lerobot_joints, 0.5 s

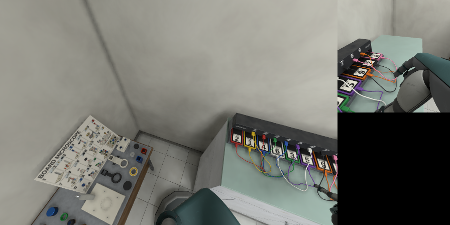R joints 13 22 135 -29 54, 573 -78 168, 52 39 -76, 60 -80 0, 53, tips 15 0 125, 15 93 125, 6 43 74. Torso joints 863. Base. Head 60 55. Camera -24 235 784, 29 50 -82, 87 -50 0
{"j1.pos": 12.6, "j2.pos": 21.9, "j3.pos": 134.6, "j4.pos": -29.0, "j5.pos": 54.4, "grip.pos": 55, "thumb_x.pos": 15.2, "thumb_y.pos": 0.3, "thumb_z.pos": 124.7, "index_x.pos": 14.8, "index_y.pos": 93.4, "index_z.pos": 125.2, "middle_x.pos": 5.7, "middle_y.pos": 43.5, "middle_z.pos": 74.2, "t1.pos": 863.2, "forward.pos": 0.0, "left.pos": 0.0, "turn_left.pos": 0.0, "pan.pos": 59.9, "tilt.pos": 55.0}

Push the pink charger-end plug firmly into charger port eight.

{"j1.pos": 11.7, "j2.pos": 26.3, "j3.pos": 128.1, "j4.pos": -26.8, "j5.pos": 54.3, "grip.pos": 36, "thumb_x.pos": 15.3, "thumb_y.pos": 12.2, "thumb_z.pos": 111.5, "index_x.pos": 15.8, "index_y.pos": 78.4, "index_z.pos": 107.6, "middle_x.pos": 5.7, "middle_y.pos": 43.5, "middle_z.pos": 74.2, "t1.pos": 863.2, "forward.pos": 0.0, "left.pos": 0.0, "turn_left.pos": 0.0, "pan.pos": 59.9, "tilt.pos": 55.0}
